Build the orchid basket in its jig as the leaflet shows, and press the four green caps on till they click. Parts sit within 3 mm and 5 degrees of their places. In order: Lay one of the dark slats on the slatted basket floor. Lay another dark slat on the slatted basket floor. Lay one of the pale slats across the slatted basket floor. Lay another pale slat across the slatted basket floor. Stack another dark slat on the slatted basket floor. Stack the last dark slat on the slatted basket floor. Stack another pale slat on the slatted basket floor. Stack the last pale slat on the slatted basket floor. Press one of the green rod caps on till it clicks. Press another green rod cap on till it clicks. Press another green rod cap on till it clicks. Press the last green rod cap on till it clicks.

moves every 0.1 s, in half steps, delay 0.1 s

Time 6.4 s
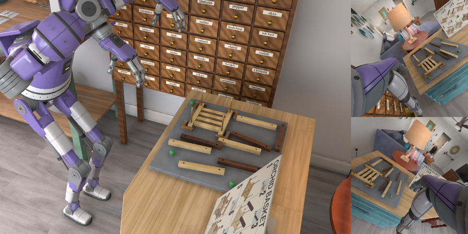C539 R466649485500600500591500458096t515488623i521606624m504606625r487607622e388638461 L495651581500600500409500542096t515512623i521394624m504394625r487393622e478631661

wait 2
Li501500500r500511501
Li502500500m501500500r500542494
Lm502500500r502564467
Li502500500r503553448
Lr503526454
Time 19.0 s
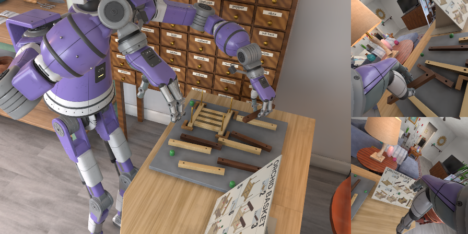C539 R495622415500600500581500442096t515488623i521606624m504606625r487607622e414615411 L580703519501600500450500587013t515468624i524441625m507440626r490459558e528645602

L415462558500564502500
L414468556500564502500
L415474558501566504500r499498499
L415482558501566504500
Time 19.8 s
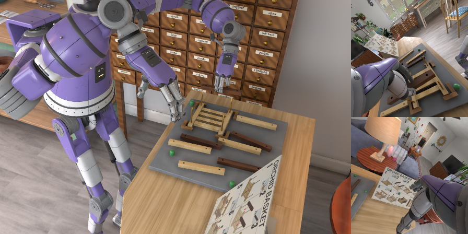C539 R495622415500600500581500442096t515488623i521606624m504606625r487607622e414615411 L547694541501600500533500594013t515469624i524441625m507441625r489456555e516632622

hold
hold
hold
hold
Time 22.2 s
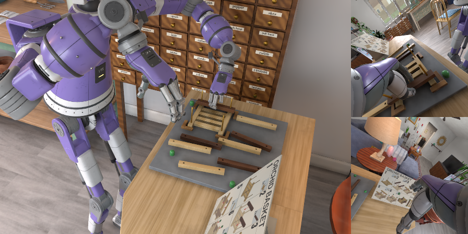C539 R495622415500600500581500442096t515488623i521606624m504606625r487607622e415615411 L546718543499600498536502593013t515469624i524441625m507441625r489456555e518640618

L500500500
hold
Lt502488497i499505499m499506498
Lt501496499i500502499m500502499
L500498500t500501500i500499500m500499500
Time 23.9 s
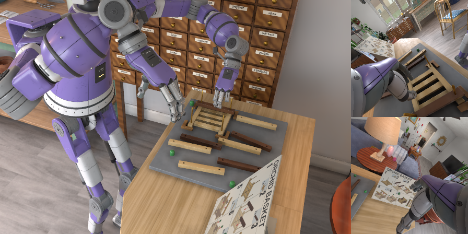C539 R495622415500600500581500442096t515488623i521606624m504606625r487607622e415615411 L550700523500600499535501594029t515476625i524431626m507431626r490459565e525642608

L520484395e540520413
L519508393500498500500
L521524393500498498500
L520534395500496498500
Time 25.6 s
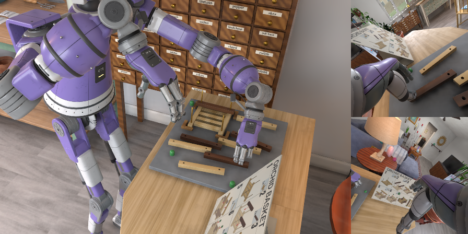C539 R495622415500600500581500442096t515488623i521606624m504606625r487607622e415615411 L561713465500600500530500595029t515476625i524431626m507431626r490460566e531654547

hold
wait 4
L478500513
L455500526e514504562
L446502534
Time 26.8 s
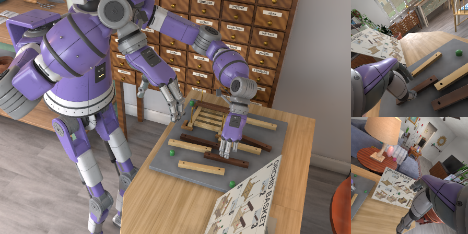C539 R495622415500600500581500442096t515488623i521606624m504606625r487607622e415615411 L550713471500600500530500595029t515476625i524431626m507431626r490460566e533655561

hold
hold
hold
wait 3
L500518500
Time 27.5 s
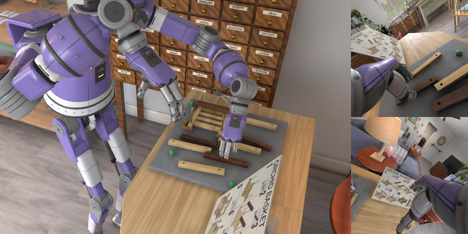C539 R495622415500600500581500442096t515488623i521606624m504606625r487607622e415615411 L550713471500600500530500595029t515476625i524431626m507431626r490460566e533655561

L500536500
L500540500
L500532500
L500524500
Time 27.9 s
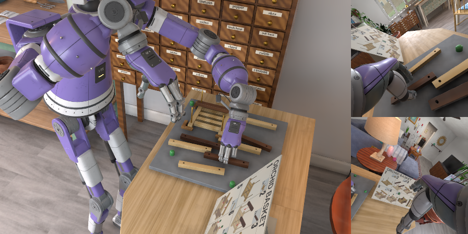C539 R495622415500600500581500442096t515488623i521606624m504606625r487607622e415615411 L550720471500600500530500595029t515476625i524431626m507431626r490460566e532658560

L500516500
hold
hold
hold
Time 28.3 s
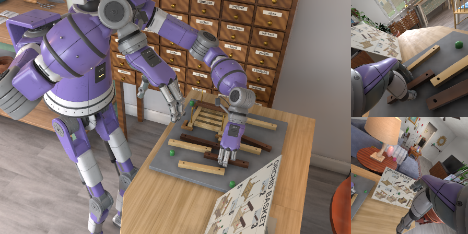C539 R495622415500600500581500442096t515488623i521606624m504606625r487607622e415615411 L550723471500600500530500595029t515476625i524431626m507431626r490460566e531660559

Lt500495500i500506500m500506500
hold
Lt499495500i500506500m500506500
Lt499495500i500506500m500506500
Lt500496500i500506500m500506500
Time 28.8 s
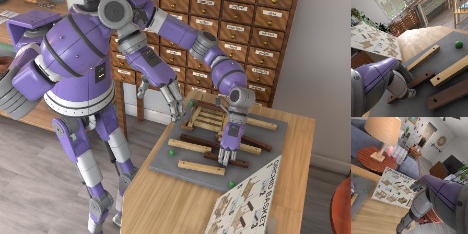C539 R495622415500600500581500442096t515488623i521606624m504606625r487607622e415615411 L550723471500600500530500595017t515470625i524438626m507438626r490460566e531660559

Lt500495500i500506500m500506500
Lt500496499i499502499m500503499
Lt501489497i499504498m499504497r500500498
Lt502484495i498506497m499506496r500500497
Lt502483494i499507497m499507496
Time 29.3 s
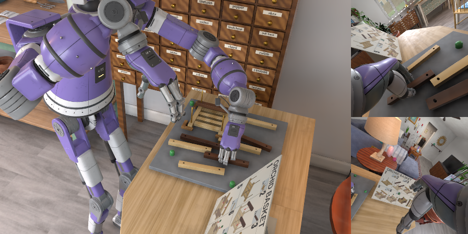C539 R495622415500600500581500442096t515488623i521606624m504606625r487607622e415615411 L550723471500600500530500595013t515469625i524440626m506440626r490459564e531660559

L500484502i499509497m500509496r500500497
L499456506t501484495r500500497
L490436529500502500500e516466544
L476432567500504500500r500500497
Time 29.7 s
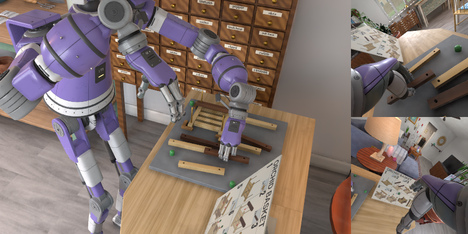C539 R495622415500600500581500442096t515488623i521606624m504606625r487607622e415615411 L549714474500600500530500595013t515469624i524441625m507440626r490459561e533656564

L466436596500504500500
L462442605500504502500
L460444605500506502500r500499497
L460446605500506502500
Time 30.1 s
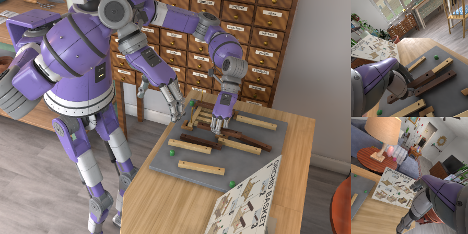C539 R495622415500600500581500442096t515488623i521606624m504606625r487607622e415615411 L541701496501600500534500594013t515469624i524441625m507440625r490459558e533648588

L464456596
L471472580500504502500
L479488554t502484495r500498499
L491496523
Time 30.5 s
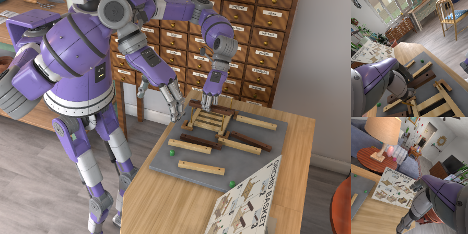C539 R495622415500600500581500442096t515488623i521606624m504606625r487607622e414615411 L535695513501600499536500593013t515469624i524441625m507440625r490458556e527642605

hold
hold
L500500500502500502500
hold
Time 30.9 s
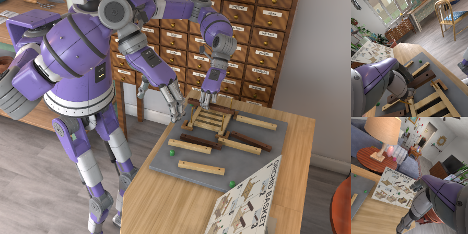C539 R495622415500600500581500442096t515488623i521606624m504606625r487607622e415615411 L534694513500600500536500593013t515469624i524441625m507441625r490457556e527642605

hold
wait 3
L502508502498500500500
L505516503498498502500
L503520503498498502500
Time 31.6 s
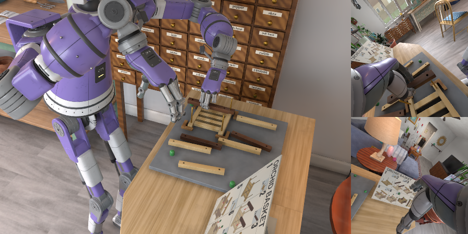C539 R495622415500600500581500442096t515488623i521606624m504606625r487607622e415615411 L535696513500600500536500593013t515469624i524441625m507441625r490457556e527642605

L500516502e500498500
L500516500
L502516500
L500518500
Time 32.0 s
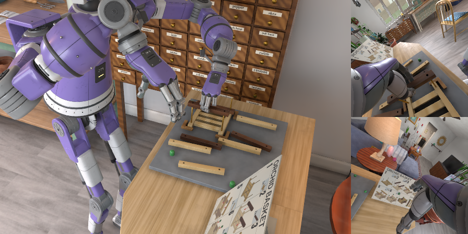C539 R495622415500600500581500442096t515488623i521606624m504606625r487607622e414615411 L535699514499600499535501594013t515469624i524441625m507441625r490457556e527642606

L500518500
L500532500
L500544500
L500554500
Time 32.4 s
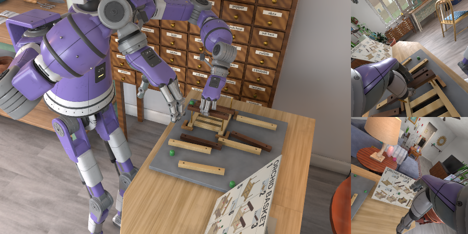C539 R495622415500600500581500442096t515488623i521606624m504606625r487607622e414615411 L535705514499600499535501594013t515469624i524441625m507441625r490457556e526645605

L500556500
L500550500
L498542500
L500524500
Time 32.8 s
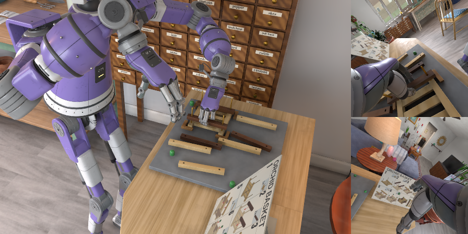C539 R495622415500600500581500442096t515488623i521606624m504606625r487607622e414615411 L535716513499600499535501594013t515469624i524441625m507441625r490457556e526650603

hold
hold
hold
Lt501492498i499504499m499504499
L500498500t500501500i500501500m500501500
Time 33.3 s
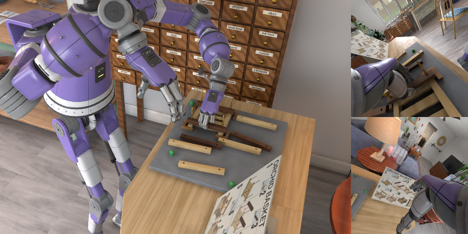C539 R495622415500600500581500442096t515488623i521606624m504606625r487607622e414615411 L535718513499600499535501594013t515469624i524441625m507441625r490457556e526650603

Li500499500m500499500
Lt500501500i500498500m500498500
L500498500t500501500i500497500
L500494500t500502500i500497500m500497500
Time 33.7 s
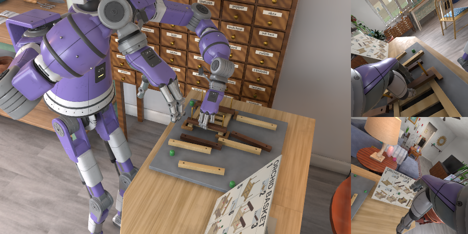C539 R495622415500600500581500442096t515488623i521606624m504606625r487607622e415615411 L535718513499600499535501594017t515471625i525439626m507439626r490457556e526650603

L500482500t500507500i500492500m500492500r500502504
L500468500t500505500r500503506
L500452500t500503500i499495500r500502507
L500440500m500498499r500501506
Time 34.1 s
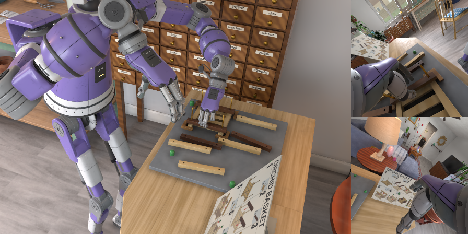C539 R495622415500600500581500442096t515488623i521606624m504606625r487607622e415615411 L535713513499600499535501594030t515476625i525431626m507431626r490459560e526647604

L500428500r500500504e504468509
L500422500r500500503
L500434500r500500502
L498454500
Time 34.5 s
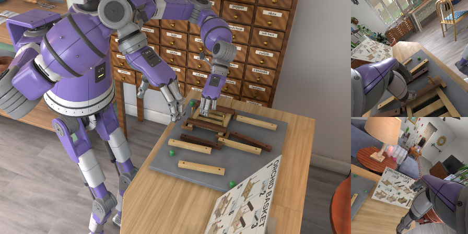C539 R495622415500600500581500442096t515488623i521606624m504606625r487607622e414615411 L535697513499600499535501594030t515476625i524431626m507430625r490459565e527641606

L500474500
hold
hold
hold
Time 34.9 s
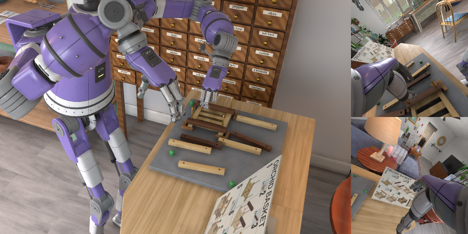C539 R495622415500600500581500442096t515488623i521606624m504606625r487607622e414615411 L535693514499600499535501594030t515476625i524431626m507430625r490459566e527640606

B500499500
B500494500
B501488500
B503482500
L499500496 B504476500
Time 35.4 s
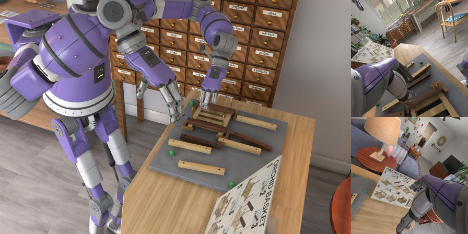C539 R494622413500600500581500442096t515488623i521606624m504606625r487607622e413615409 L534693512499600499535501594030t515476625i524431626m507430625r490459566e525641604

B504471500
B504468500
B504466500
B504466500
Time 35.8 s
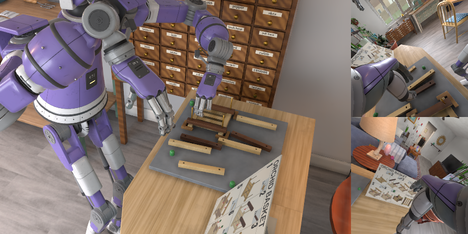C539 R487622400500600500581500442096t515488623i521606624m504606625r487607622e406615395 L527693499499600499535501594030t515476625i524431626m507430625r490459566e518641590

B504465500
B504466500
B504469500
B504473500
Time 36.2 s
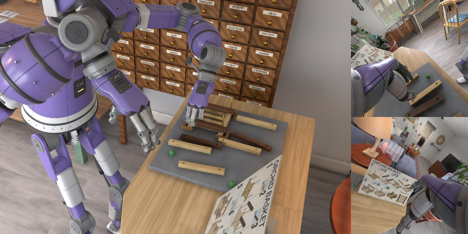C539 R480622387500600500581500442096t515488623i521606624m504606625r487607622e399615383 L520693486499600499535501594030t515476625i524431626m507430625r490459566e511641577

B503479500
B502484500
B501490500
hold
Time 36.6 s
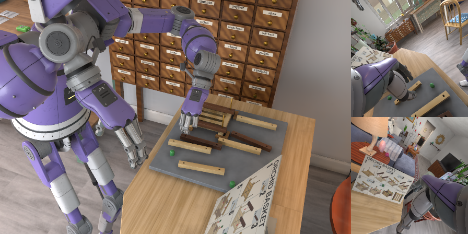C539 R476622379500600500581500442096t515488623i521606624m504606625r487607622e395615376 L516693478499600499535501594030t515476625i524431626m507430625r490459566e507641570

hold
hold
hold
hold
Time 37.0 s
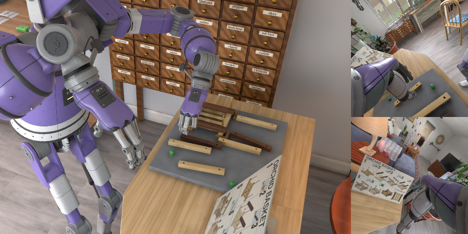C539 R476622380500600500581500442096t515488623i521606624m504606625r487607622e395615376 L516693478499600499535501594030t515476625i524431626m507430625r490459566e507641570

hold
hold
hold
L502520510500498500500t500497500i500502500m499502500
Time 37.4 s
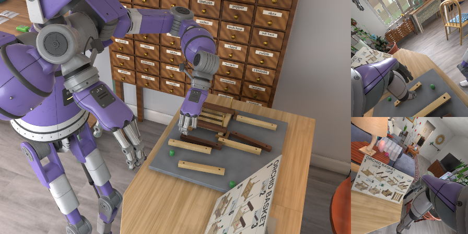C539 R476622379500600500581500442096t515488623i521606624m504606625r487607622e395615376 L516693478499600499535501594030t515476625i524431626m507430625r490459566e507641570

L505544521500496500500t500496499i500503499m499501500
L509566533502492500500t501491498i500505499m499504499r500500498
L510578537502490498500t500498500i500501500m500501500r500501500
L509570533500492498500t500495499i500503499m500502499r500500499
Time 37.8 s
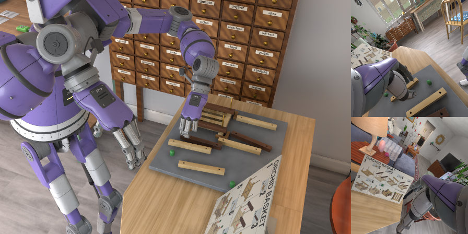C539 R476622379500600500581500442096t515488623i521606624m504606625r487607622e395615376 L517701482499600500532501595024t515472624i524434625m506432625r490459566e505642573

L506550525500496498500t500504501i500498501m500500501r500500501
L503526514
L501508504500498500500t500504501i500498501
hold
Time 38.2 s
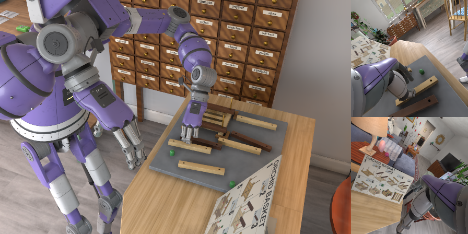C539 R476622379500600500581500442096t515488623i521606624m504606625r487607622e395615376 L518713487500600500529500596023t515472624i524433626m506433625r490460566e503643576

hold
hold
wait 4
L500518500
L500536500
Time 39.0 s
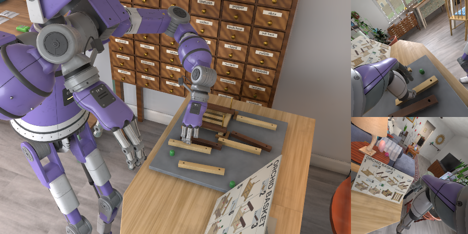C539 R476622379500600500581500442096t515488623i521606624m504606625r487607622e395615376 L518714488500600500528500596025t515473624i524433626m506433625r490460566e503644576

L500538500
L502530500
L500524502
L500516500
